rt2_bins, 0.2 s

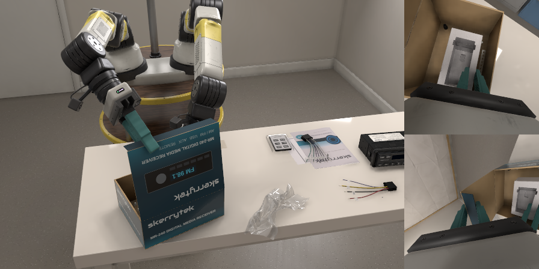R 951 -78 264, 60 47 -65, -63 -23 -74, 25. L 811 -16 58, 14 -39 -91, -94 -35 0, 16. Camera 1709 -83 781, -83 13 -54, 17 99 -2

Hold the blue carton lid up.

0 128 128 128 128 128 128 199 128 129 117 128 128 128 225
